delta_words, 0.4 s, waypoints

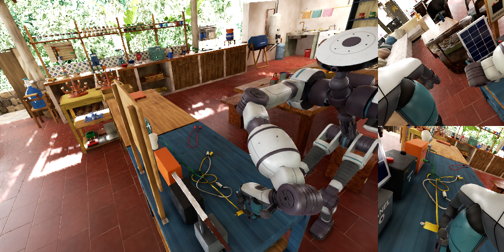R 143 639 438, -26 97 4, -29 -11 95, 0, tips 24 46 134, 28 66 135, 9 55 79. L 418 295 275, 0 100 0, 88 0 48, 119, tips 21 14 152, 30 -130 154, 6 -130 154. Base. Camera 676, -5 48 87, 99 11 0

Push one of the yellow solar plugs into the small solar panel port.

R left 25 near 16 tipaway 2 ccw 1 tipright 4t500506497i501495497m500500501 L right 0 tipaway 0 B500500500
